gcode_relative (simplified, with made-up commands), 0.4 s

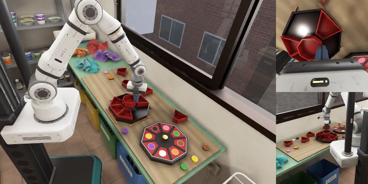R 511 118 915, 0 0 -100, 95 -31 0, 2. Base. Camera 397 -691 1601, 12 79 -61, 99 -10 6

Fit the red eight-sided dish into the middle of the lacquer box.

G91 G1 X-0.2 Y0.1 Z-9.9 A0.0 B0.0 C0.0 S0.0
